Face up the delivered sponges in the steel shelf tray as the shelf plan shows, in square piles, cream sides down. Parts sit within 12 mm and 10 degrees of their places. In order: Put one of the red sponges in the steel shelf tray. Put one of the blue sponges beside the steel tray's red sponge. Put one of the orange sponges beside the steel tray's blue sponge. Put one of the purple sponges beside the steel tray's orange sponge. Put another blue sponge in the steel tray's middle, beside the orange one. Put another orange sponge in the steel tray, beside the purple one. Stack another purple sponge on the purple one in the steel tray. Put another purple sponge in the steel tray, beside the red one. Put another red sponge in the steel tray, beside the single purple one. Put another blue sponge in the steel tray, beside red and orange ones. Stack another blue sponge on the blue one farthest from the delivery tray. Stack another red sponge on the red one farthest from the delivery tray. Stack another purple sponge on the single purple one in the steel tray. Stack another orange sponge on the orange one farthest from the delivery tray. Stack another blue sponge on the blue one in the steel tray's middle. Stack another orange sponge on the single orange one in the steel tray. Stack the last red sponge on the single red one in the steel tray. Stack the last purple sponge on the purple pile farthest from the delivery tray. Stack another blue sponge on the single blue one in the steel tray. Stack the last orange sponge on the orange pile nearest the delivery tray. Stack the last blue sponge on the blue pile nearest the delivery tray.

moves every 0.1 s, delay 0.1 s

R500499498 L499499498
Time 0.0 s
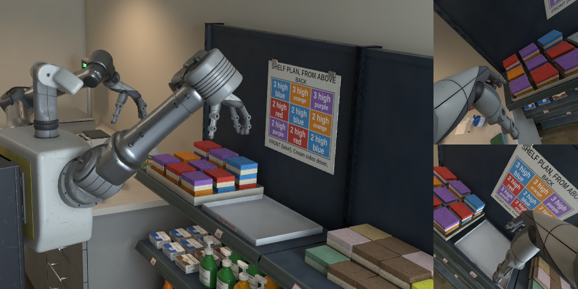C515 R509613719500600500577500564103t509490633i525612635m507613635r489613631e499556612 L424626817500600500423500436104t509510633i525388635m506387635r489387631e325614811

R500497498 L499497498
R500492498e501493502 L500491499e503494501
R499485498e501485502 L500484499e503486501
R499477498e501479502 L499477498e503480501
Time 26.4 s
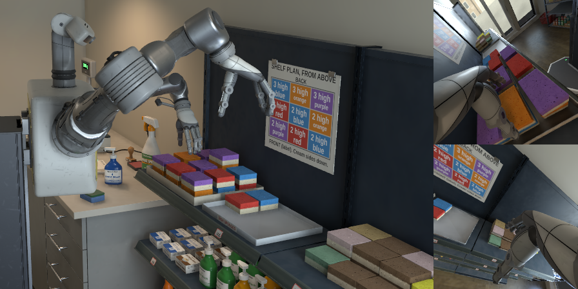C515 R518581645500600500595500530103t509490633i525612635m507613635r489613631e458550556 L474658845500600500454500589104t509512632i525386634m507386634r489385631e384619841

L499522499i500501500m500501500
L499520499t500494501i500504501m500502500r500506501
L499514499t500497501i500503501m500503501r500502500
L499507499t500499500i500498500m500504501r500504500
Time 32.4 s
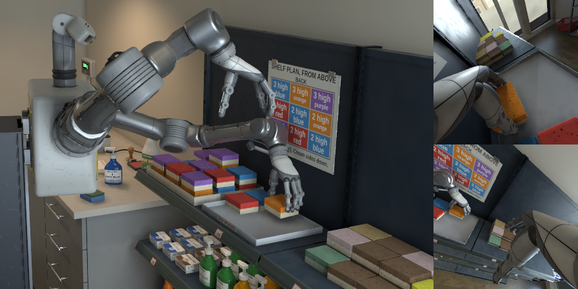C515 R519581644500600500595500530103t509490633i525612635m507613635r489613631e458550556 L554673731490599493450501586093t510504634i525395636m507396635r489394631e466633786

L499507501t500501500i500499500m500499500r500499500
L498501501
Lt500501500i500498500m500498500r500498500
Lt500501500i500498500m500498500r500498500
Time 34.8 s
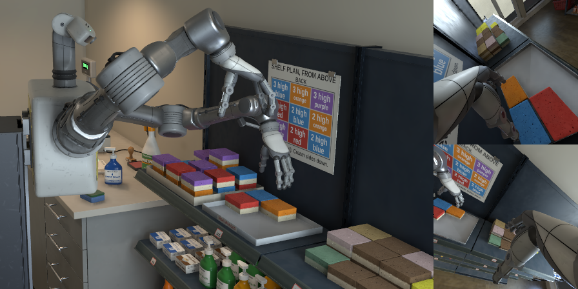C515 R519581644500600500595500530103t509490633i525612635m507613635r489613631e458550556 L547656749493599514450485585104t508512632i525385633m507385634r489385630e463623799

L472495551497500499500
L472495551497500499500
L472495551497500499500
L472495552497500499500
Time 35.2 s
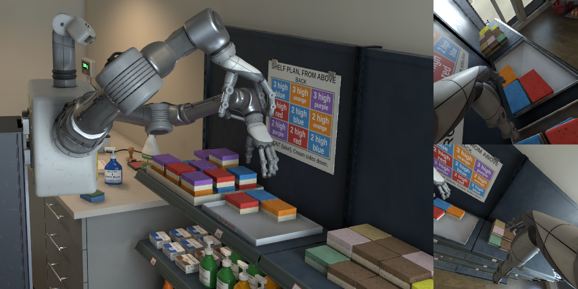C515 R519581644500600500595500530103t509490633i525612635m507613635r489613631e458550556 L537654769496599509450490586104t508512632i525385633m507385634r489385630e449625814

L472495552497500499500
L472494552497500499500
L472494551497501499500
L473494550497501499500
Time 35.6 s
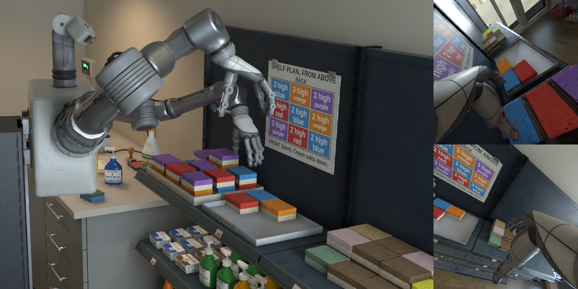C515 R519581645500600500595500530103t509490633i525612635m507613635r489613631e458550556 L525651793498600504450495587104t508512632i525385633m507385634r489385630e435624825

L473495550497500499500
L473495550497500499500
L473494548498500499500
L476495543498500499500
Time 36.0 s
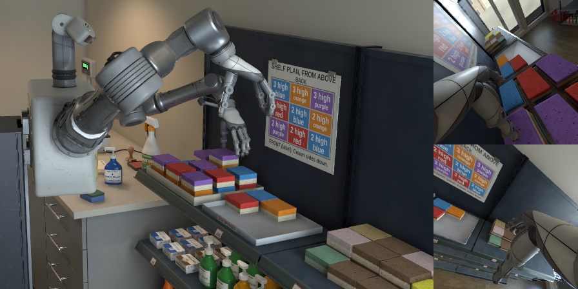C515 R519581645500600500595500530103t509490633i525612635m507613635r489613631e458550556 L515650813501600500451500587104t508512632i525385633m507385634r489385630e422622832

L481496534
L487498523499500500500
L492498513e496495502
L496499505e500495501
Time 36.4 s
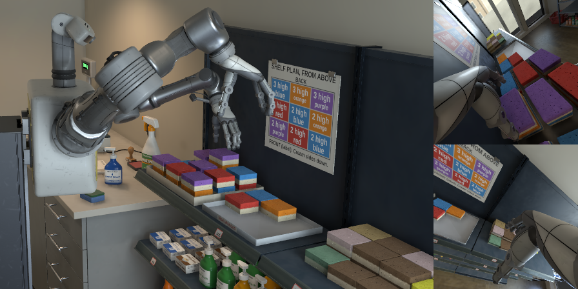C515 R518581645500600500595500530103t509490633i525612635m507613635r489613631e458550556 L508649826502600497451503587104t508512632i525386633m507385634r489385630e415620836

hold
hold
hold
hold
hold
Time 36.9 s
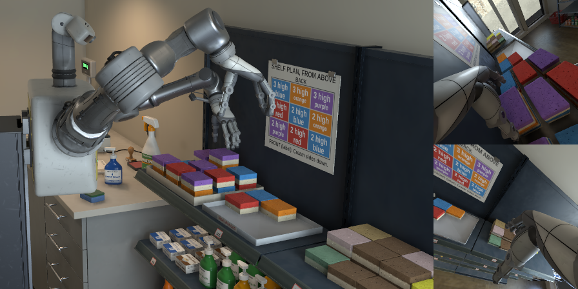C515 R519581645500600500595500530103t509490633i525612635m507613635r489613631e458550556 L508648827501600498451503587104t508512632i525386633m507385634r489385630e415618836

L499499498
hold
L500499498
hold
L499499499
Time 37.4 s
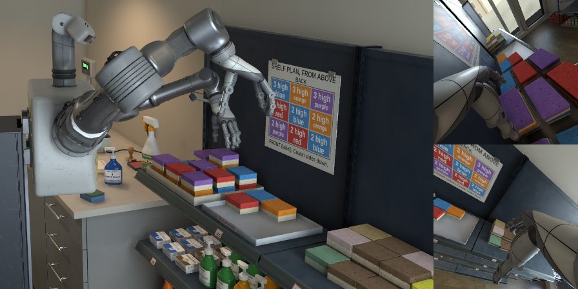C515 R519581645500600500595500530103t509490633i525612635m507613635r489613631e458550556 L508648827502600498451503587104t508512632i525386633m507385634r489385630e415618836

hold
L498505499
L499514499i500499500
L499520499t500497501i500502501m500503501r500503501
L499521500i499500500m500501500r500505501
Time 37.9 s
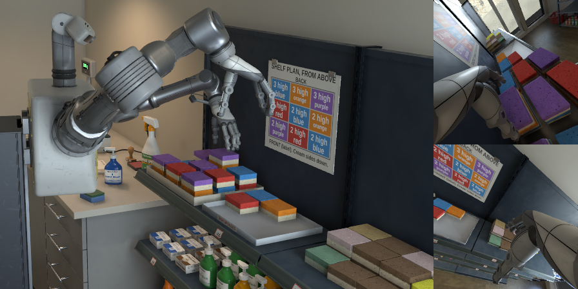C515 R518581645500600500595500530103t509490633i525612635m507613635r489613631e458550556 L508651826501600498451503587104t508512632i525385633m507385634r489385630e415620836

L498517500t500493502i499503501m500502500
L499510499t500498501i500502501m500502501r500501500
L499504499t500498501i500503502m500503501r500503500
L499502499t500504499i500503501
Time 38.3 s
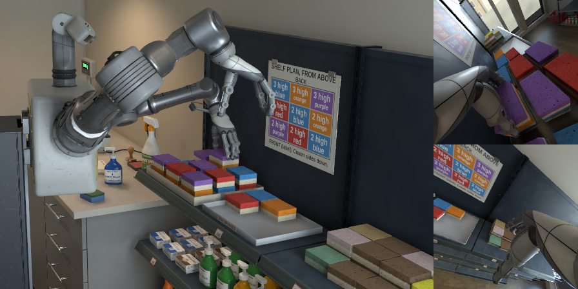C515 R519581645500600500595500530103t509490633i525612635m507613635r489613631e458550556 L508658827501600498451503587104t509508633i525387634m507387634r489389631e414623835

Lt500501499i500499500
Lt500495501i500501500m500501500
L499496500t500489503m500502501r500502500
L499489500t500491502i500501500
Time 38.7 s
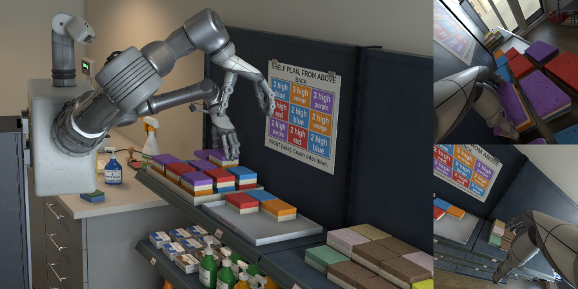C515 R518581645500600500595500530103t509490633i525612635m507613635r489613631e458550556 L508659827502600498451503587104t509510633i525388635m507390635r489392631e414623835

L501479495t500490503i500503501m500504500
L504471487t500491502
L511474473t500492502r500502501
L519485460t500492502
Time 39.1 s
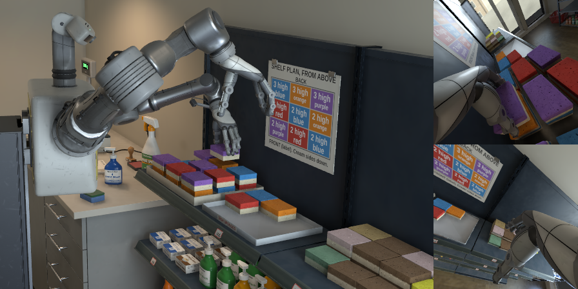C515 R518581645500600500595500530103t509490633i525612635m507613635r489613631e458550556 L509652825502600498451503587100t509507634i525390636m507393635r489393631e415621835

L524497450t500493501
L525502448t499494501r500501500
L525504448t499494501
L525504447t499495501i500503501m500502500
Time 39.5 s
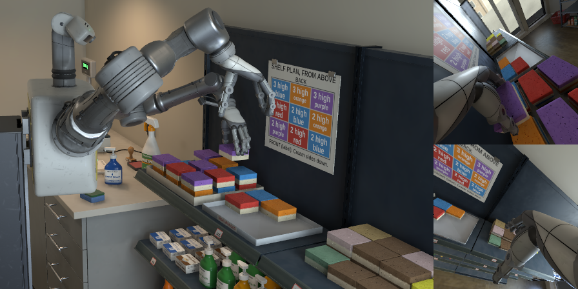C515 R519581645500600500595500530103t509490633i525612635m507613635r489613631e458550556 L518649806501600498451502587097t509505634i525390636m507393635r489394632e424622831

L524505447t499495501r500501500
L524504447t499496501
L525504448t498496501
L525504447t498496500
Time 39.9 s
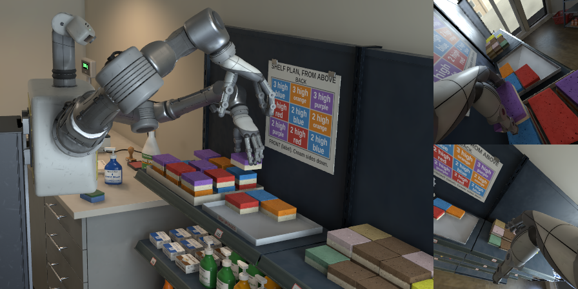C515 R519581645500600500595500530103t509490633i525612635m507613635r489613631e458550556 L529651785501600498451502587096t510504635i525391636m507394635r489394632e436626824

L525505448t498495500
L525505448t498496500e532502472
L525505448t498497500m500502500
L524504448499501499500t498497500
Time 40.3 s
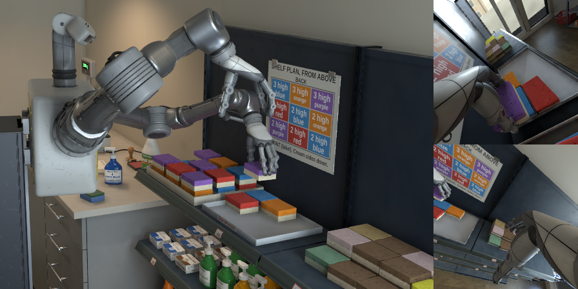C515 R519581644500600500595500530103t509490633i525612635m507613635r489613631e458550556 L539653763501600498451502587094t510503634i525391636m507394635r489394632e449628813

L524504448t498496500i500503500m500501500
L525504449t498496500
L525505449t498495500m500502500
L525505449t497497500
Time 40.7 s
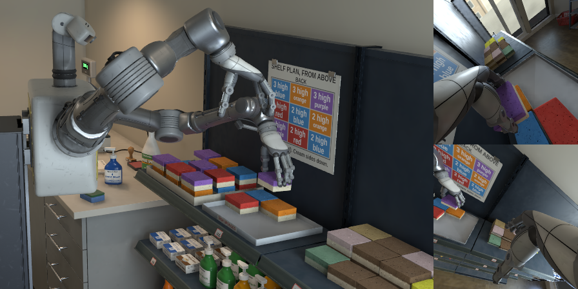C515 R519581644500600500595500530103t509490633i525612635m507613635r489613631e458550556 L550656741501600497452502588092t510502634i525393636m507395635r489395632e462628799

L524506449t497498500
L524506450500500499500t497499500
L521512456t498500500
L516519465t498500500
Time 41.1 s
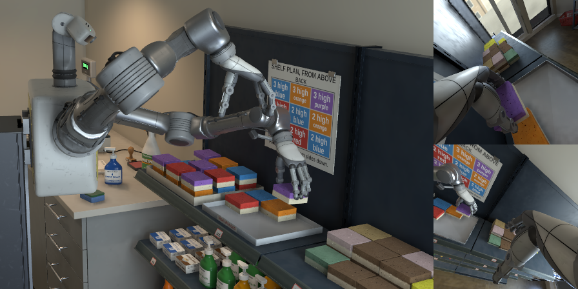C515 R519581644500600500595500530103t509490633i525612635m507613635r489613631e458550556 L559658722500600497452502588091t510502634i525394636m507395635r489395632e472625781

L509523479t499500500m500501500
L504518492t499500500r500499500
L500511500t499500500i500499500
L498505502t499500500
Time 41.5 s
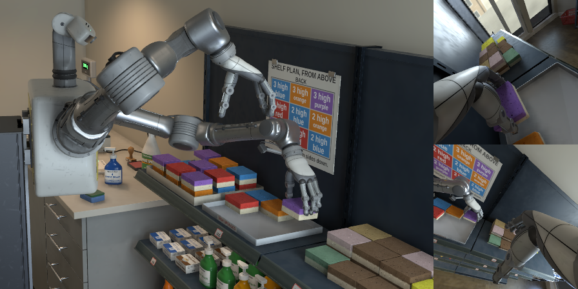C515 R519581644500600500595500530103t509490633i525612635m507613635r489613631e458550556 L565666709500600498452502588092t510503634i525394636m507396635r489394632e476626769

Lt500499500
hold
hold
hold
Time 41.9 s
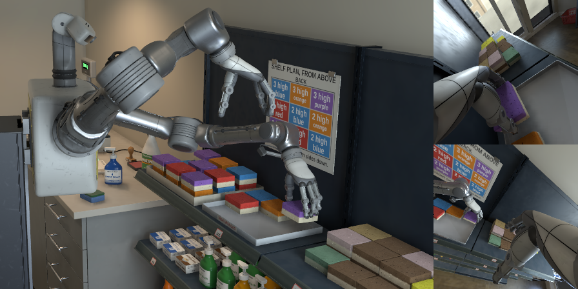C515 R519581644500600500595500530103t509490633i525612635m507613635r489613631e458550556 L565668709501600498452503588093t510504634i525393636m507396635r489394632e475627769

hold
L497498503
hold
hold
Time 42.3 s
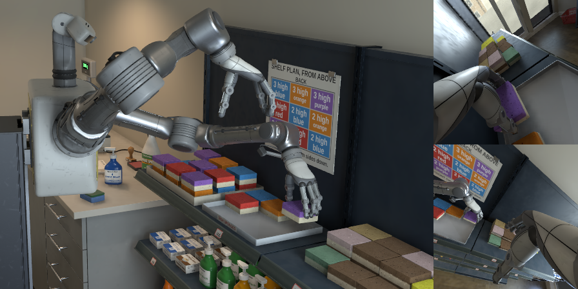C515 R519581644500600500595500530103t509490633i525612635m507613635r489613631e458550556 L565668709501600498452503588093t510504634i525393636m507396635r489394632e475627769

hold
L498500500
L498505501500500499500
L498510501500500498500
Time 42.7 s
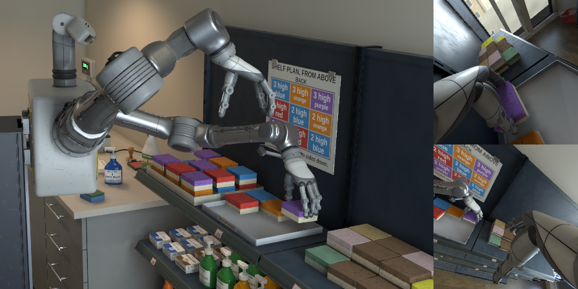C515 R519581644500600500595500530103t509490633i525612635m507613635r489613631e458550556 L565668709501600498452503588093t510504634i525393636m507396635r489394632e475627770

L500517502500500498500
L501520502
L500516501t500499500
L500508499t500501500m500499500
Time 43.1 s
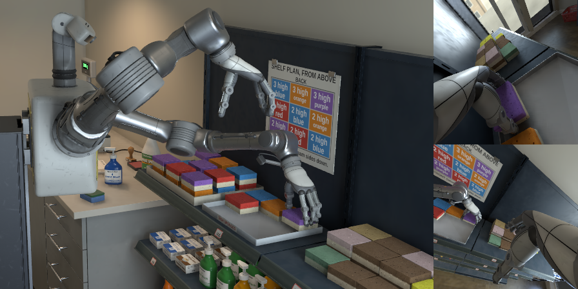C515 R519581644500600500595500530103t509490633i525612635m507613635r489613631e458550556 L566675710503600498452503588093t510504634i525393636m507396635r489394632e474631769

Li500499500r500499500
L499500500t500501500i500498500m500498500r500498500
Lt500501500i500498500r500498500
L498498500t500503500i500497499m500497500r500496500
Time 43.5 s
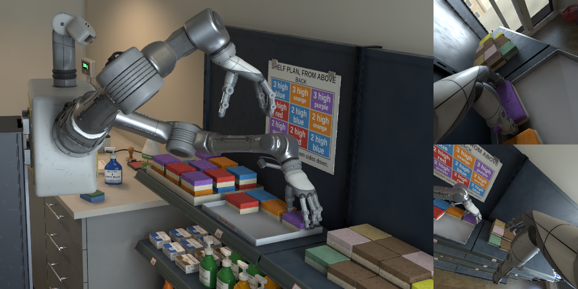C515 R519581644500600500595500530103t509490633i525612635m507613635r489613631e458550556 L566677710503600498452504588097t509505634i525391636m507394635r489392632e474631768

L498495500t499506499i500495498m500493500r500494499
L499491500t499506498i500492496
L499485501t499504498i500489495
L497480502i500494497m500498500r500498500
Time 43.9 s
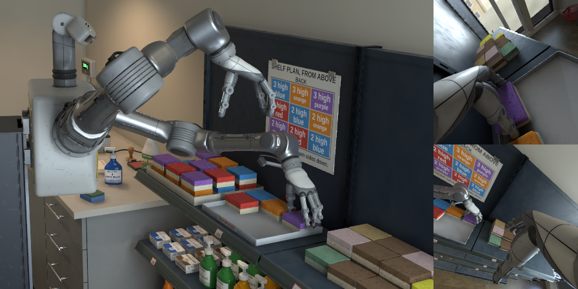C515 R519581644500600500595500530103t509490633i525612635m507613635r489613631e458550556 L567675709503600498452504588104t508512632i525388635m507387635r489387631e474631768

L493477509t500499500i500497498m500498499r500498500
L488476519i500500499e497492521
L482480535i500499499e490497534
L476487546501501500500e484502540
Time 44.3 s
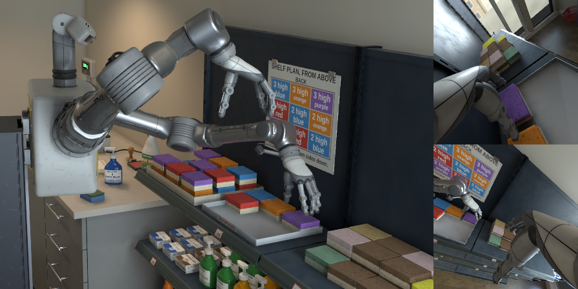C515 R519581644500600500595500530103t509490633i525612635m507613635r489613631e458550556 L565667713504600498452504588104t508512632i524388635m507386634r489385631e474628773

L473494552e479505542
L473495552
L473496553
L473495552
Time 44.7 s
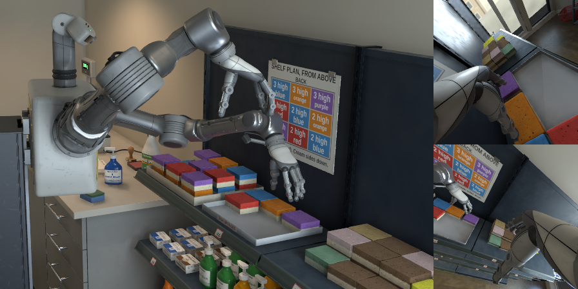C515 R519581645500600500595500530103t509490633i525612635m507613635r489613631e458550556 L554663735504600499452503588104t509512632i524390636m507385634r489385631e465630791

L473495553501501502500
L473495553
L472496553
L472496553
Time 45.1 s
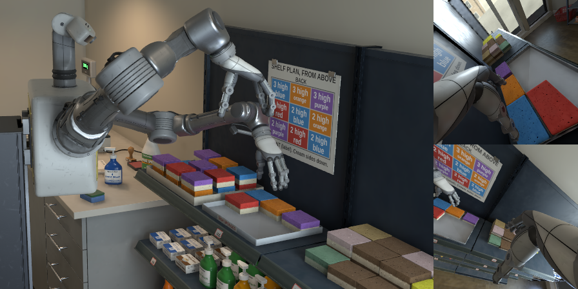C515 R519581644500600500595500530103t509490633i525612635m507613635r489613631e458550556 L545661753504600500453502588104t509512632i524390636m507385634r489385631e454631806

L473496553501500501500
L473496553
L473496553
L473495551500501501500
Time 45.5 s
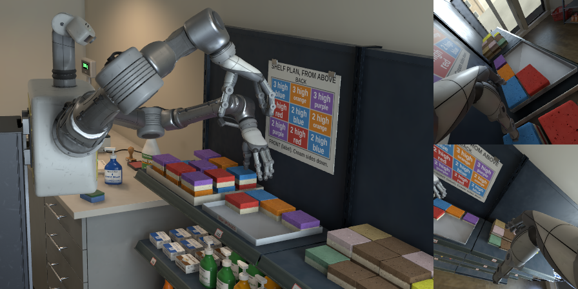C515 R519581645500600500595500530103t509490633i525612635m507613635r489613631e458550556 L534660777503600500453501588104t509512632i524390636m507385634r489385631e442629818

L476496546
L480497539
L485499528501500501500
L490499517
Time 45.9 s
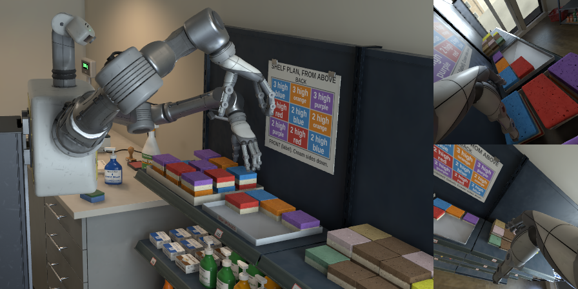C515 R518581645500600500595500530103t509490633i525612635m507613635r489613631e458550556 L525658795503600500454501589104t509512632i524390636m507385634r489385631e431627826

L495499508
hold
hold
hold
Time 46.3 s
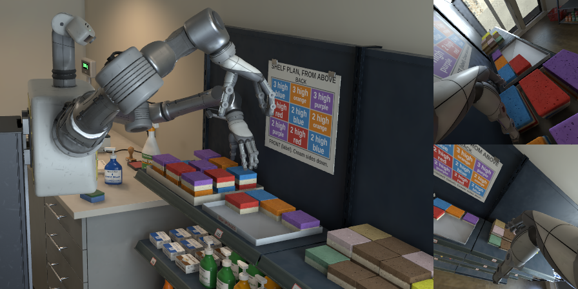C515 R519581645500600500595500530103t509490633i525612635m507613635r489613631e458550556 L524658799502600501454500589104t509512632i524390636m507385634r489385631e429626828

hold
hold
L499499499
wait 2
L499499499
hold
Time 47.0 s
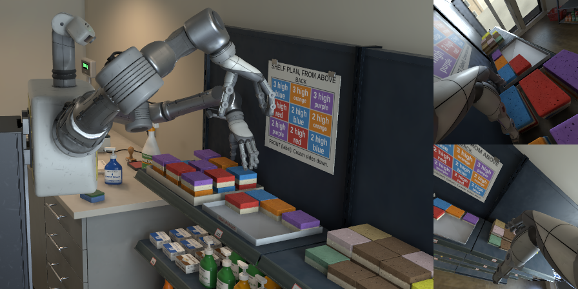C515 R519581645500600500595500530103t509490633i525612635m507613635r489613631e458550556 L524658798502600501454500589104t509512632i524390636m507385634r489385631e429626828

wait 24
L499508500
L499518500500501500500t498515494i501498500m500502501r500503501
L498523499t499512494m500503501
L499520499t499506496i501500500m500504501r500504500
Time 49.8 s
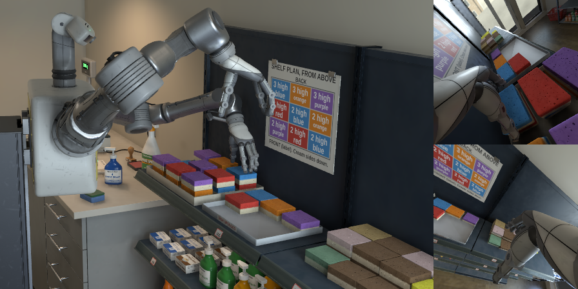C515 R519581645500600500595500530103t509490633i525612635m507613635r489613631e458550556 L524662798502600501454500589104t508514631i524390636m507385634r489385631e429628827

L498514500t501495501i500504500m500505500r500505500
L498508500t501494502m500505500
hold
L499503500499500499500t500499502m500501500r500501500
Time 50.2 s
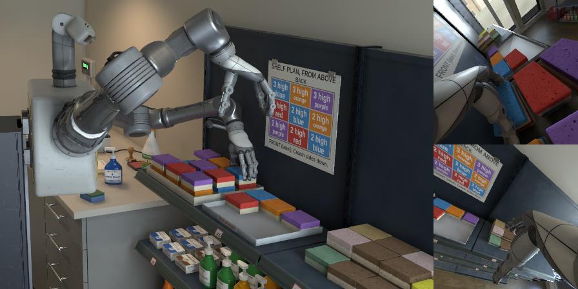C515 R519581645500600500595500530103t509490633i525612635m507613635r489613631e458550556 L524668798502600502455499589104t507523626i525392636m507390635r489390631e428631826

Lt498505499i500503501m500502500
Lt498503500i500504501
L499494500t499501500
L499485500t499498501m500501500
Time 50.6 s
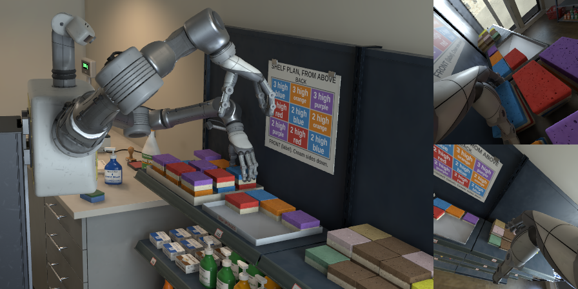C515 R519581645500600500595500530103t509490633i525612635m507613635r489613631e458550556 L524669798502600502455499589104t507526626i525395636m507394635r489392631e428631826

L499472499t499498501
L499464495t499498500
L501466482t500503498i500496499m500498500
L504476468t500499499e514491496
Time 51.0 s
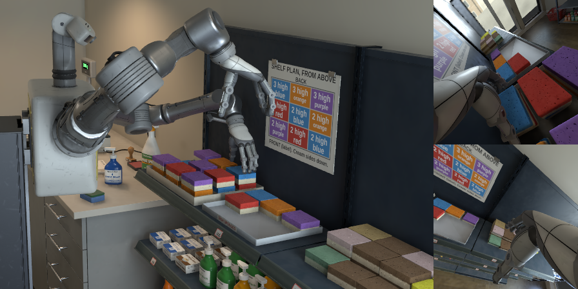C515 R519581645500600500595500530103t509490633i525612635m507613635r489613631e458550556 L524659798502600501455500589104t507524627i525397636m507395635r489392631e429627827

L507491455t501495501
L509501448500499500500t501492503
L509507444t501494502
L509507444t500498501
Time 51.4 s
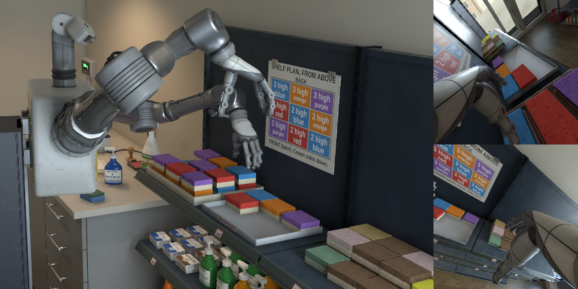C515 R519581645500600500595500530103t509490633i525612635m507613635r489613631e458550556 L527654781502600501454500589104t508521627i525393635m507393635r489392631e435626824

L509507444t499504500i500502501m500501501
L508507444499499500500t498507497i500504501m500502500
L508507444t498506496
L508507445500499499500t499503497
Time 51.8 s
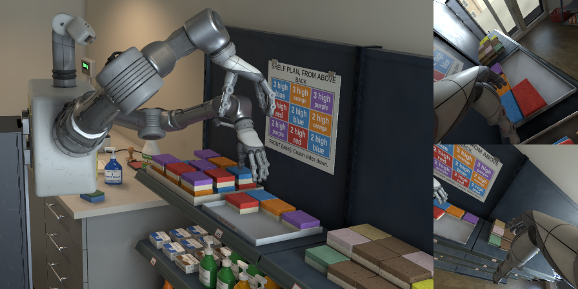C515 R519581644500600500595500530103t509490633i525612635m507613635r489613631e458550556 L530657761502600502454499589104t508520629i525394636m507393636r489392631e444631816

L508507445t499500500
L508507446t499500500
L507507452499499499500t499500500
L505507460t499500500
